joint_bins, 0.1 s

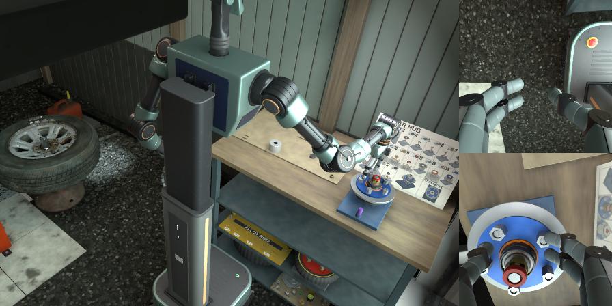R joints 21 39 75 37 -98 -4, 499 -509 1005, 1 1 -100, 100 -10 1, 64, tips 0 -62 147, 12 19 146, -12 18 146. L joints -32 8 73 0 -41 90, 103 330 659, -2 12 -99, -8 -99 -12, 30, tips 0 24 145, 12 -23 147, -12 -23 147. Torso joints 886. Base. Camera -888 -731 2028, 64 45 -62, 61 -79 6

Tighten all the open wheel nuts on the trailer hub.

128 130 132 130 125 130 130 128 128 128 128 128 128 128 128 128 128 128 128 128 128 128 60 128 128 128 128 128 128 128 128 128 128 128 128 128
